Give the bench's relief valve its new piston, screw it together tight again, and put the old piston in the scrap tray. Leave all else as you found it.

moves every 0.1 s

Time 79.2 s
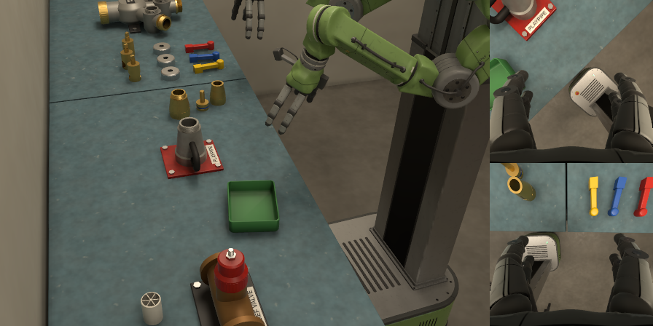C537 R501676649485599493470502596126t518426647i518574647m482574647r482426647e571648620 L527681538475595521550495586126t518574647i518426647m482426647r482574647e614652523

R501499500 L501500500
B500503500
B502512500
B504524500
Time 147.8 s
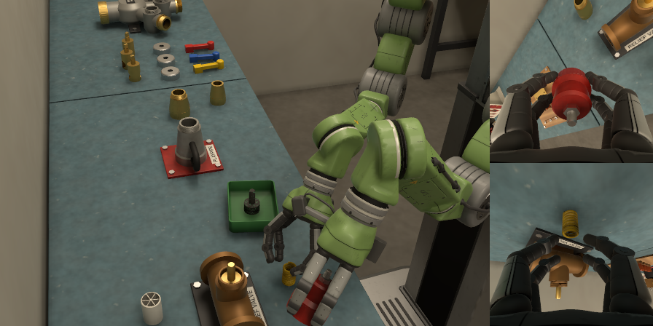C537 R520702433465581453580500440035t519475646i518526647m482526646r482474646e579664530 L523662377459585467531547583039t519527646i518473646m482473646r482527646e595658436

R500513501t500504500i500495500 Li510536484m510535485r510463483
Rt500504500i500495500m500496500r500504500 Li510536484m510535485r510463483
Rt500504500i500495500m500496500r500504500 Li510536484m510535485r510463483
Rt500504500i500495500r500504500 Li510536484m510535485r510463483
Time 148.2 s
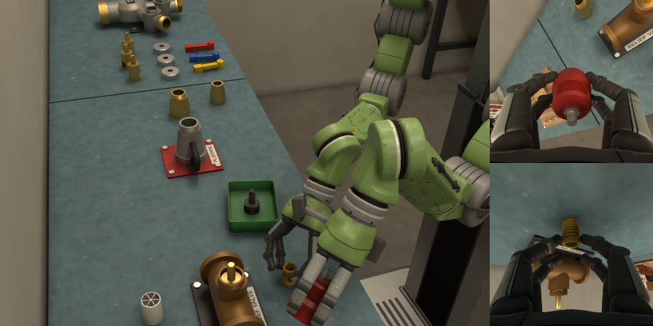C537 R520706433465581453580500440025t519479646i518520647m482521646r482479646e579664531 L523662377459585467531547583039t519527646i518473646m482473646r482527646e595658436

Rt500499500i500500499m500496501r500504501 Li510536484m510535485r510463483
Rm500496501r500504501 Li510536484m510535485r510463483
Ri500500499m500496500r500505500 Li510536484m510535485r510463483
Rm500494500r500506500 Li510536484m510535485r510463483
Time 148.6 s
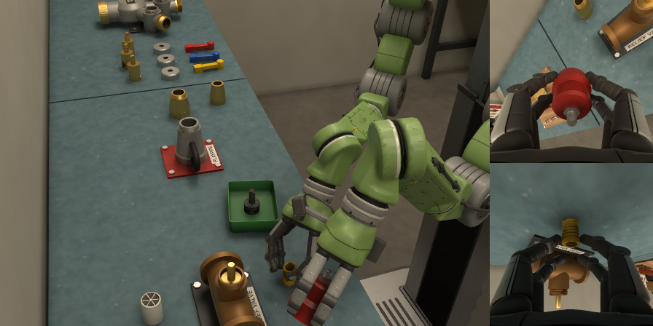C537 R520706433465581453580500440026t519478647i518520646m482517647r482483647e579664531 L523662377459585467531547583039t519527646i518473646m482473646r482527646e595658436

Ri500501501m500494500r500506500 Li510536484m510535485r510463483
Ri500501500m500495500r500505500 Li510536484m510535485r510463483
Rm500494500r500506500 Li510536484m510535485r510463483
Rm500494500r500506500 Li510536484m510535485r510463483
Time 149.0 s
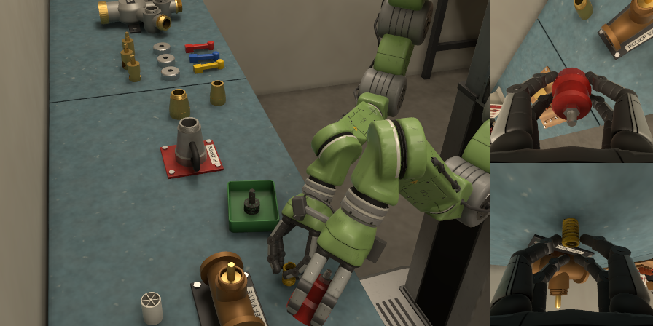C537 R520706433465581453580500440027t519478647i518521646m482511647r482490647e579664531 L523662377459585467531547583039t519527646i518473646m482473646r482527646e595658436

Rm500494500r500506500 Li510536484m510535485r510463483
Rt500502500i500498500m500497499r500503499 Li510536484m510535485r510463483
Rt500507498i500491498m500492496r500508496 Li510536484m510535485r510463483
Rt500503500i500498500m500497499r500503499 Li510536484m510535485r510463483
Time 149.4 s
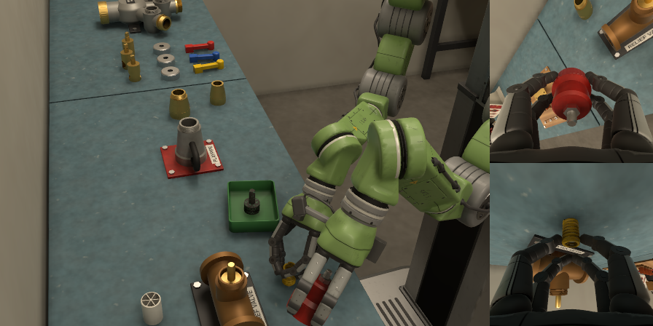C537 R520706433465581453580500440024t519480646i518520646m482507647r482494647e579664531 L523662377459585467531547583039t519527646i518473646m482473646r482527646e595658436

Ri500499500m500496499r500504499 Li510536484m510535485r510463483
Rt500505498i500493498m500491496r500509496 Li510536484m510535485r510463483
Rt500509496i500487495m500485492r500515492 Li510536484m510535485r510463483
R501500501t500510496i500485495m500484492r500516492 Li510536484m510535485r510463483
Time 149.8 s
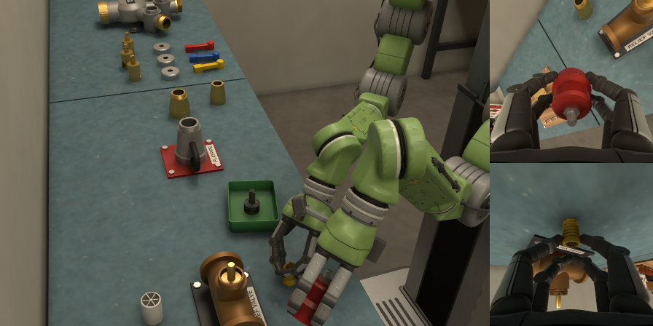C537 R520706433465581453580500440023t519481646i518520646m482506647r482494647e579664531 L523662377459585467531547583039t519527646i518473646m482473646r482527646e595658436

Ri500485495r500516492 Li510536484m510535485r510463483
Li510536484m510535485r510463483
Li510536484m510535485r510463483
Li510536484m510535485r510463483
Li510536484m510535485r510463483
Li510536484m510535485r510463483
R501496501 Li510536484m510535485r510463483
R501486501 Li510536484m510535485r510463483
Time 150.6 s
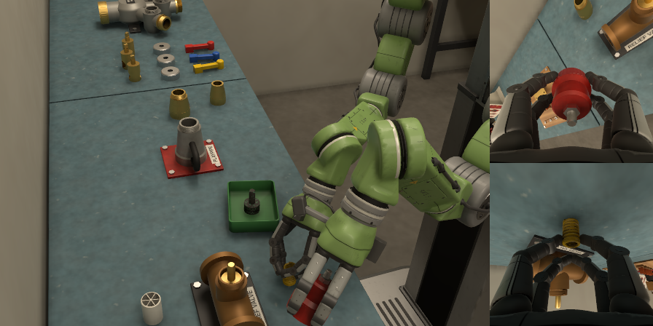C537 R520705433465581453580500440022t519481646i518519646m482506646r482495646e579664531 L523662377459585467531547583039t519527646i518473646m482473646r482527646e595658436

R500474501 Li510536484m510535485r510463483
R500463501 Li510536484m510535485r510463483
R498457500 Li510536484m510535485r510463483
R493454495 Li510536484m510535485r510463483
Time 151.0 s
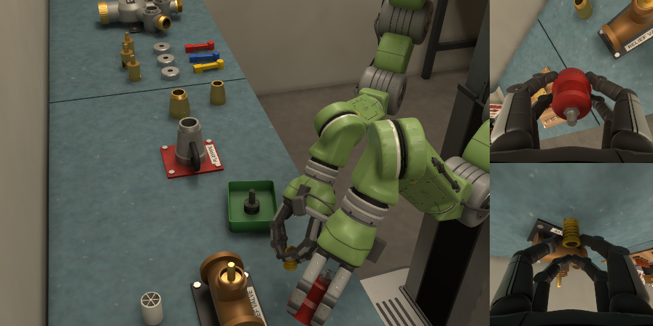C537 R520694433465581453580500440022t519481646i518519646m482506646r482495646e578662529 L523662377459585467531547583039t519527646i518473646m482473646r482527646e595658436

R485455489500501500500 Li510536484m510535485r510463483
R475461481500502500500 Li510536484m510535485r510463483
R468468475500503500500 Li510536484m510535485r510463483
R463473472500504500500 Li510536484m510535485r510463483
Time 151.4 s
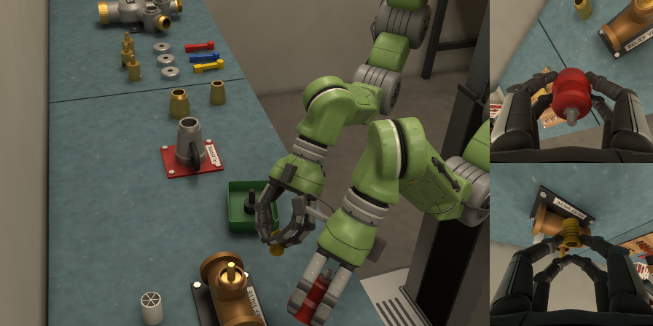C537 R511677426464581454578499438022t519481646i518519646m482506646r482495646e570655517 L523662377459585467531547583039t519527646i518473646m482473646r482527646e595658436

R462475472500503500500 Li510536484m510535485r510463483
R466478474500503500500 Li510536484m510535485r510463483
R471482479 Li510536484m510535485r510463483
R479490485500502501500 Li510536484m510535485r510463483
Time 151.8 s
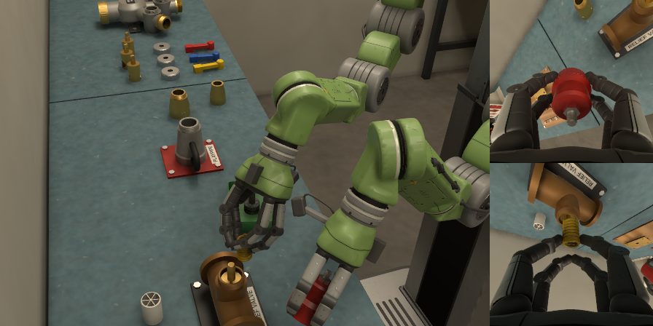C537 R496668415462581456576500434022t519481646i518519646m482506646r482495646e560644504 L523662377459585467531547583039t519527646i518473646m482473646r482527646e595658436

R486495490 Li510536484m510535485r510463483
R494498496 Li510536484m510535485r510463483
Li510536484m510535485r510463483
R501499502499500500500 Li510536484m510535485r510463483
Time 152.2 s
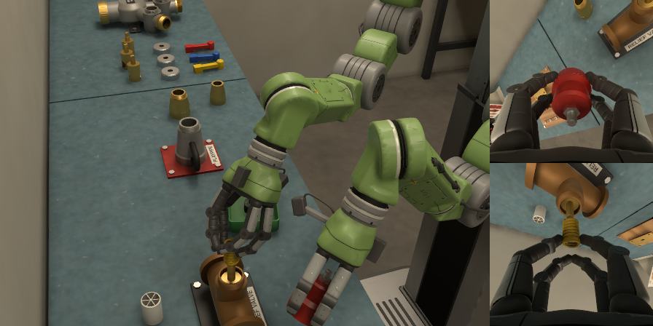C537 R492667412461581456575500434022t519481646i518519646m482506646r482495646e557640501 L523662377459585467531547583039t519527646i518473646m482473646r482527646e595658436

Li510536484m510535485r510463483
Li510536484m510535485r510463483
R501500502 Li510536484m510535485r510463483
R501503502 Li510536484m510535485r510463483
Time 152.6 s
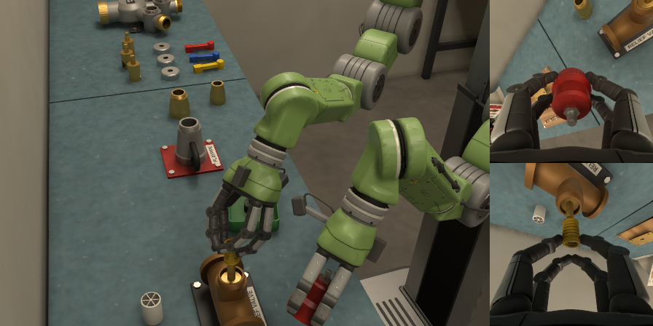C537 R492667412461581456575500434022t519481646i518519646m482506646r482495646e557641501 L523662377459585467531547583039t519527646i518473646m482473646r482527646e595658436

R501506502 Li510536484m510535485r510463483
R501507502 Li510536484m510535485r510463483
R501507501 Li510536484m510535485r510463483
R501508501 Li510536484m510535485r510463483
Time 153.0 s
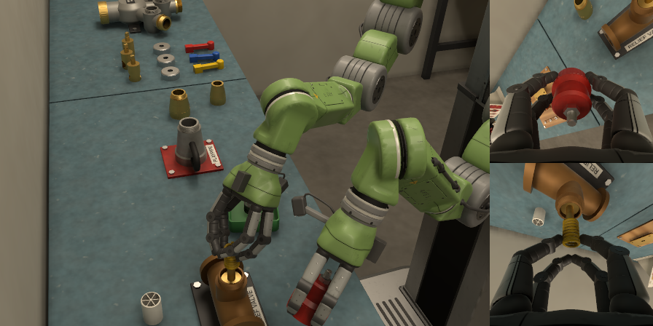C537 R492670412461581456575500434022t519481646i518519646m482506646r482495646e558642502 L523662377459585467531547583039t519527646i518473646m482473646r482527646e595658436

R501510502 Li510536484m510535485r510463483
R501513502 Li510536484m510535485r510463483
R501514502 Li510536484m510535485r510463483
R501514501 Li510536484m510535485r510463483
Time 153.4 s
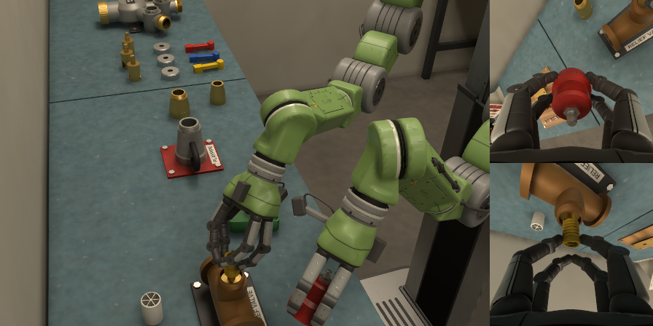C537 R492676412461581456575500434022t519481646i518519646m482506646r482495646e558644502 L523662377459585467531547583039t519527646i518473646m482473646r482527646e595658436

R501511502 Li510536484m510535485r510463483
R501506502 Li510536484m510535485r510463483
Li510536484m510535485r510463483
R501500501 Li510536484m510535485r510463483
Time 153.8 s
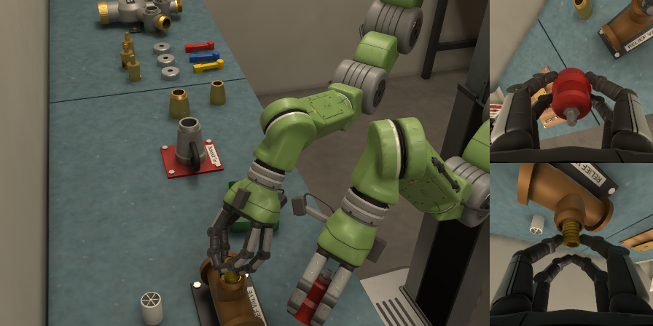C537 R492679412461581456575500434022t519481646i518519646m482506646r482495646e558645503 L523662377459585467531547583039t519527646i518473646m482473646r482527646e595658436

Li510536484m510535485r510463483
Rt500506499i500490497m500490496r500510496 Li510536484m510535485r510463483
Rt500501499i500498499m500497499r500503499 Li510536484m510535484r510463483
R500499501t500499500i500501500m500501500r500499500 Li510536484m510535484r510463483
Rt500499500i500501500m500501500r500499500 Li510536484m510535485r510463483
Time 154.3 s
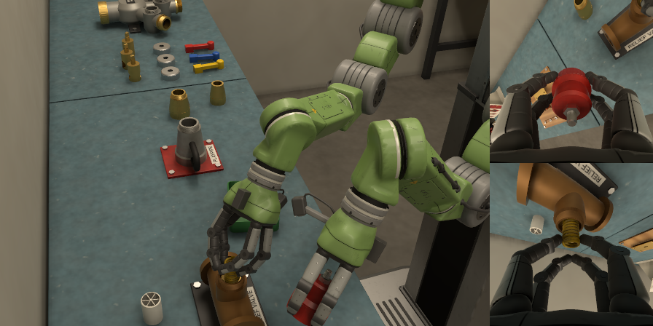C537 R492679412461581456575500434024t519480646i518520646m482507647r482494647e558645503 L523662377459585467531547583039t519527646i518473646m482473646r482527646e595658436

Rt500498500i500502500m500502499r500498499 Li510536484m510535485r510463483
R501499502t500498500i500502500m500502500r500498500 Li510536484m510535485r510463483
R501495502t500493500i500507500m500509500r500491500 Li510536484m510535485r510463483
R501486502t500491500i500509500m500518500r500482500 Li510536484m510535484r510463483
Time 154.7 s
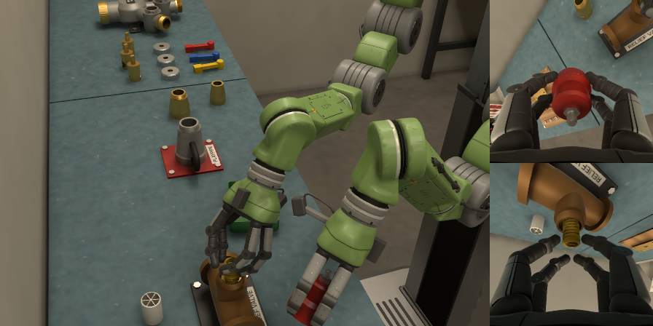C537 R492679412461581456575500434031t519476646i518523646m482510647r482490647e558645503 L523662377459585467531547583039t519527646i518473646m482473646r482527646e595658436

R500477505500501500500t500493500i500507500m500517500r500482500 L499498504i510536484m510535484r510463483
R497476516500503500500t500498500i500502500 L493499511502501497500i510536484m510535485r510463483
R494480530500505500500t500502500i500498500 L486499520505501494500i510536484m510535485r510463483
R490487543500507500500i500498500 L479499528507502491500i510536484m510535485r510463483
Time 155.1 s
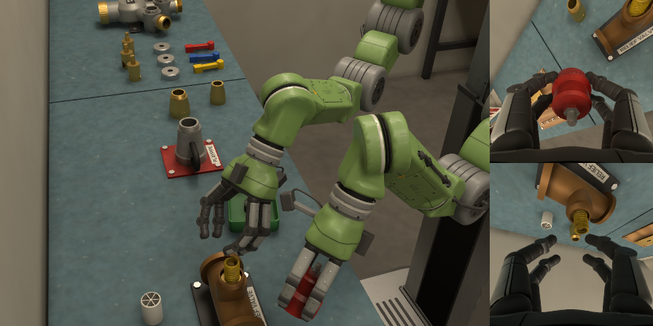C537 R491669419459581458572500430041t519471646i518528646m482527647r482473647e558644505 L519663382464589471534542584039t519527646i518473646m482473646r482527646e592656436

R488492551500508500500e503508525 L473500535509502488500i510536484m510535484r510463483e484490498
R487496554501509499500 L469501540510502486500i510536484m510535484r510463483
R488496554501509499500 L467501541511502485500i510536484m510535485r510463483
R488496554501509500500 L466500542511502485500i510536484m510535485r510463483
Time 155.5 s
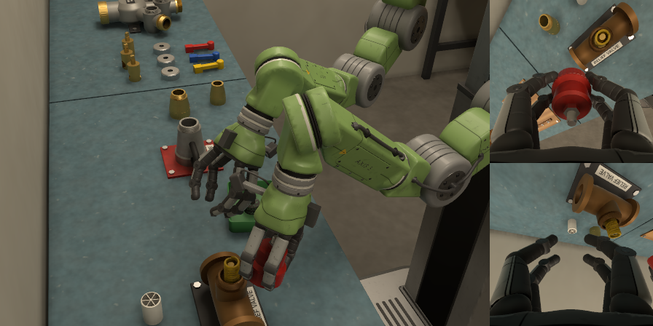C537 R485668441455581463563499422039t519472646i518528646m482527647r482472647e560648516 L507664398482597485543522588039t519527646i518473646m482473646r482527646e579646435

R488496554501509500500 L468502540511502487500i510536484m510535485r510463483
R488496554501510500500 L471506538510502488500i510536484m510535484r510463483
R489496552501509499500e502505512 L477514532509502489500i510536484m510535484r510463483e472480503
R490496547501508499500e501504518 L485521522506502493500i510536484m510535485r510463483e481496502
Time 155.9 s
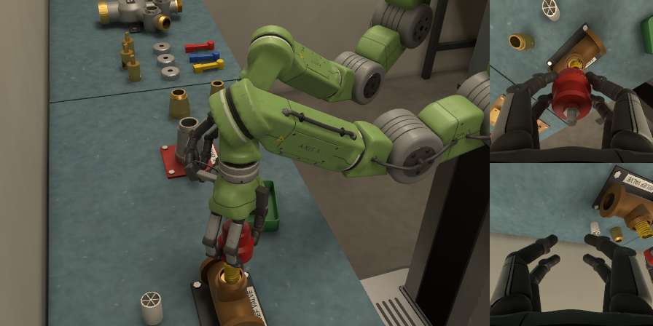C537 R480666462451582469552499415039t519472646i518528646m482527647r482472647e562652525 L496668412499600499547502588039t519527646i518473646m482473646r482527646e565635437

R491499540501507500500e503502515 L493527511503501497500i510536484m510535485r510463483e492509501
R494502530501506500500 L499529504i510536484m510535485r510463483
R497502519 L501526501i510536484m510535484r510463483
R499501509500502500500 L502520500i510536484m510535484r510463483
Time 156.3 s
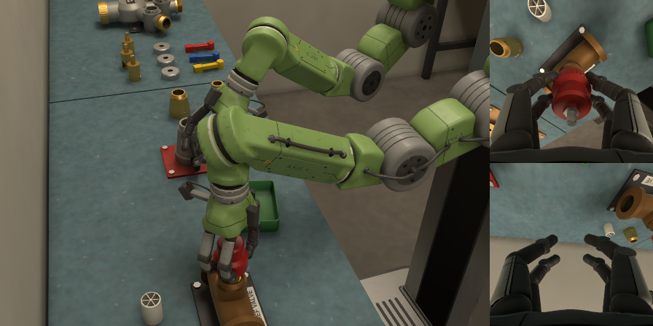C537 R478667473450582473547500412039t519472646i518528646m482527647r482472647e563653530 L494680414500600500548500588039t519527646i518473646m482473646r482527646e564639437

L502515500i510536484m510535485r510463483
L501510500i510536484m510535485r510463483
L501507501i510536484m510535484r510463483
L501506501i510536484m510535484r510463483
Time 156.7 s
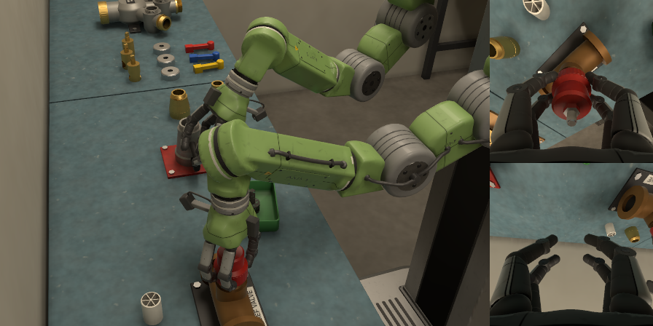C537 R477667473450582473546500411039t519472646i518528646m482527647r482472647e563653530 L494685414500600500548500588039t519527646i518473646m482473646r482527646e565643438

L502505501i510536484m510535484r510463483
L501502501i510536484m510535485r510463483
L501501501i510536484m510535485r510463483
Li510536484m510535485r510463484
Li510536484m510535485r510464484
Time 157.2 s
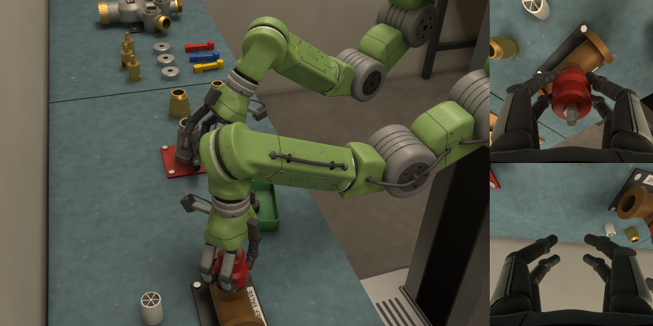C537 R477667473450582473546500411039t519472646i518528646m482527647r482472647e563653530 L494685414500600500548500588039t519527646i518473646m482473646r482527646e565643438

L501501501500507500500i510536484m510535485r510464484
L501501501500527500500i510536484m510535485r510463484
L501501501500547500500i510536484m510535485r510463484
L501501501500557500500i510536484m510535485r510463484
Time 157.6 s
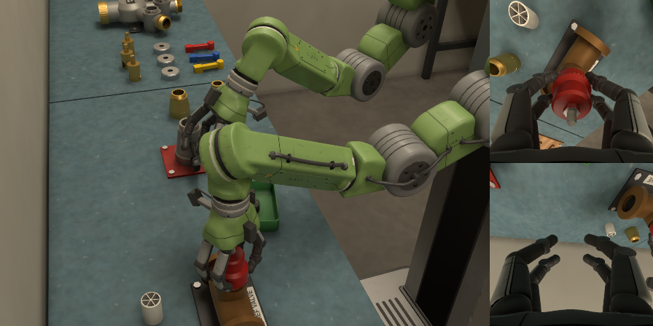C537 R477667473450582473546500411039t519472646i518528646m482527647r482472647e563653530 L494685414500600500574500567039t519527646i518473646m482473646r482527646e565642438

L501501501500559500500i510536484m510535485r510463483
L501501502500559500500i510536484m510535485r510463484
L502501502501559500500i510536484m510535485r510463484
L502501501501559500500i510536484m510535485r510463484
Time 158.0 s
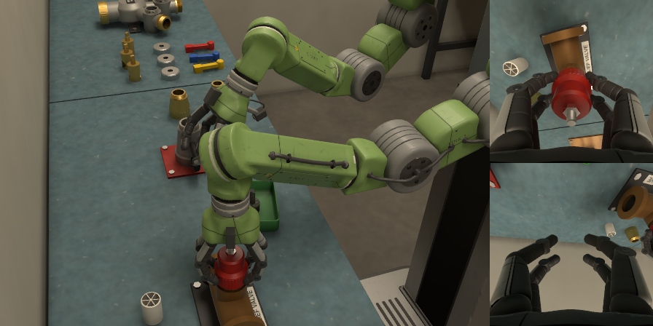C537 R477667473450582473546500411039t519472646i518528646m482527647r482472647e563653530 L494686414500600500600500492039t519527646i518473646m482473646r482527646e566640438

L502501501500558500500i510536484m510535485r510464484
L502501501500558500500i510536484m511535485r510464484
L502501501500559500500i510536484m511535485r510464484
L502501501500559500500i510536484m511535485r510464484
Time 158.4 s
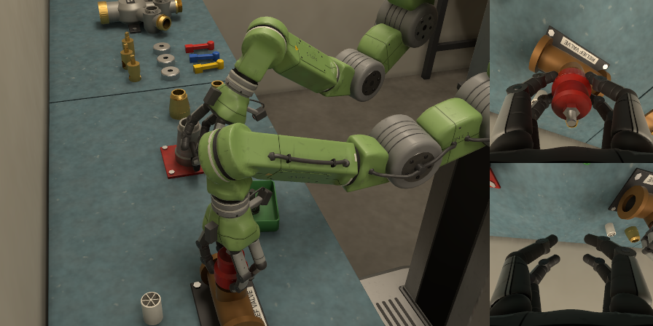C537 R477667473450582473546500411039t519472646i518528646m482527647r482472647e563653530 L494686414500600500561500421039t519527646i518473646m482473646r482527646e566638438

L502501501500558500500i510536484m511535485r510464484
L502501501500558500500i510536484m511535485r510464484
L502501501500558500500i510536484m511535485r510464484
L502501500500558500500i510536484m511535485r510463484
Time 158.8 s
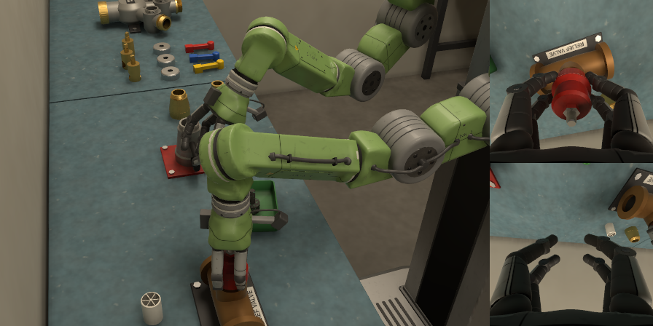C537 R477667473450582473546500411039t519472646i518528646m482527647r482472647e563653530 L494686414500600500484500401039t519527646i518473646m482473646r482527646e567636438

L502501500500558500500i510536484m511535485r510464484
L502501500500558500500i510536484m511535485r510464484
Re499501499 L502501500500559500500i510536484m511535485r510464484e500488500
L502501500499559500500i510536484m511535485r510464484
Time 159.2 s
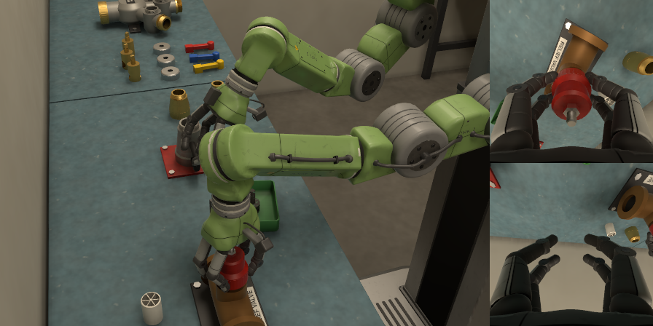C537 R477667473450582473546500411039t519472646i518528646m482527647r482472647e563653530 L494686414500600500417500444039t519527646i518473646m482473646r482527646e567632438

L501501500499558500500i510536484m511535485r510463484
L501501500500558500500i510536484m511535485r510464484
L501501500500558500500i510536484m511535485r510464484
L501501500500558500500i510536484m511535485r510464484
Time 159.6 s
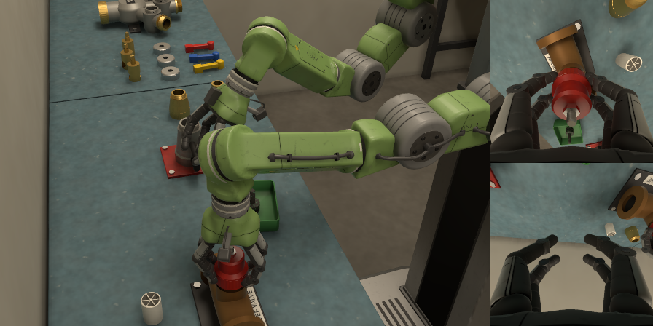C537 R477667473450582473546500411039t519472646i518528646m482527647r482472647e563653530 L494686414500600500403500523039t519527646i518473646m482473646r482527646e568628438

L501501500499558500500i510536484m511535485r510464484
L501501500500558500500i510536484m511535485r510464484
L501501500500558500500i511536484m511535485r510464484e499498500
L501501501500558500500i511536484m511535485r510464484
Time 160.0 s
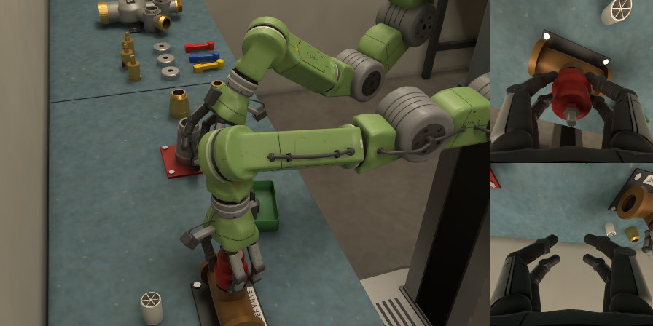C537 R477667473450582473546500411039t519472646i518528646m482527647r482472647e563653530 L494686414500600500450500587039t519527646i518473646m482473646r482527646e568625438

L501501501500552501500i511536484m511535485r510464484e499501500
Re499498501 L501501501500531500500i511536484m511535485r510464484
L501501501500511500500i511536484m511535485r510464484e499502499
Li511536484m511535485r511464484
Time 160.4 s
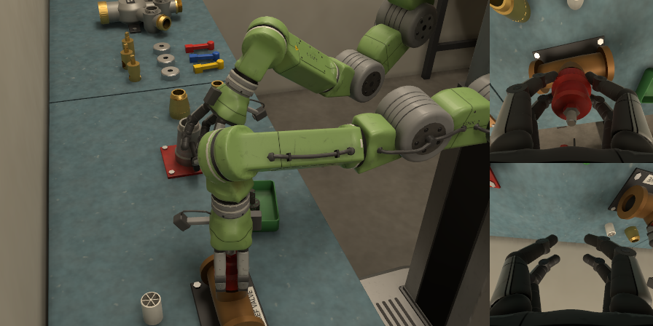C537 R477666473450582473546500411039t519472646i518528646m482527647r482472647e563653530 L494686414500600500496500600039t519527646i518473646m482473646r482527646e568625439

Li511536484m511535485r511464484
Lt499483494i504526491m504525492r504474491
L501500501500498500500t500496499i502506499m502506499r502494499
L501499501500497500500t500501500i500499500m500499500r500501500
